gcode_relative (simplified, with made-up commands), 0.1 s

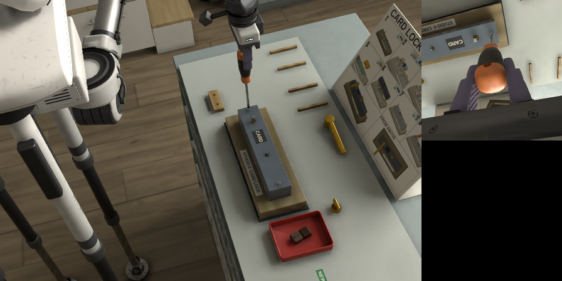R 608 42 1129, 0 0 -100, 1 100 0, 31. Base. Camera 374 -912 2013, 8 64 -77, 97 -24 -10

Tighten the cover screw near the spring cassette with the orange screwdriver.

G91 G1 X-0.2 Y-1.0 Z0.0 A0.5 B-0.4 C12.9 S22.6
